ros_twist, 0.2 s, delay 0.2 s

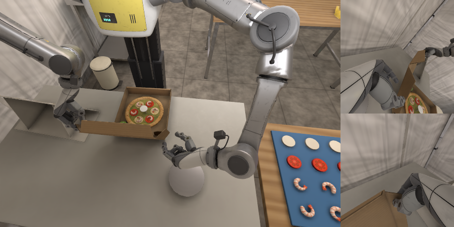R 556 -48 1103, 25 39 -88, 57 -80 -19, 0, tips 19 50 131, 17 64 136, 7 49 68, -11 47 60. L 558 272 1078, -72 -56 -40, -68 69 25, 24, tips 14 -23 134, 17 -79 135, 7 -47 81, -11 -44 71. Base. Camera 787 313 1603, -54 -10 -84, -14 99 -3

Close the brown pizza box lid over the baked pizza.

right_twist: {linear: {x: -0.002, y: 0.001, z: 0.001}, angular: {x: 0.00, y: 0.00, z: 0.00}}
right_gripper: {position: 0.000}
right_thumb: {thumb_x: 0.000, thumb_y: 0.001, thumb_z: -0.005}
right_index: {index_x: 0.000, index_y: 0.000, index_z: 0.000}
right_middle: {middle_x: 0.000, middle_y: 0.000, middle_z: 0.000}
right_ring: {ring_x: 0.000, ring_y: 0.000, ring_z: 0.000}
left_twist: {linear: {x: 0.015, y: -0.073, z: -0.001}, angular: {x: -0.12, y: 0.07, z: -0.36}}
left_gripper: {position: 0.015}
left_thumb: {thumb_x: 0.000, thumb_y: -0.012, thumb_z: -0.003}
left_index: {index_x: 0.000, index_y: 0.013, index_z: -0.003}
left_middle: {middle_x: 0.000, middle_y: 0.000, middle_z: -0.010}
left_ring: {ring_x: 0.000, ring_y: 0.001, ring_z: -0.009}
cmd_vel: {linear: {x: 0.000, y: 0.000}, angular: {z: 0.00}}
